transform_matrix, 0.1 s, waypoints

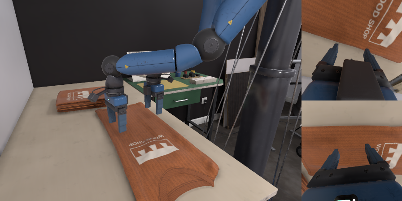R 402 -62 891, 0 -1 -100, -45 89 -1, 80. L 567 70 890, 0 0 -100, -45 89 0, 81. Base. Camera 528 685 1214, -14 -93 -35, -99 15 0
right matrix: -0.893 -0.450 0.004 0.402 -0.450 0.893 -0.006 -0.062 -0.001 -0.007 -1.000 0.891; gripper: 0.080
left matrix: -0.891 -0.453 0.001 0.567 -0.453 0.891 -0.002 0.070 0.000 -0.002 -1.000 0.890; gripper: 0.081
base: 0.000 0.000 0.000

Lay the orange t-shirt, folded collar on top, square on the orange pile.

right matrix: -0.898 -0.440 0.003 0.387 -0.440 0.898 0.001 -0.041 -0.003 -0.001 -1.000 0.877
left matrix: -0.927 -0.374 0.001 0.565 -0.374 0.927 -0.002 0.054 0.000 -0.002 -1.000 0.877
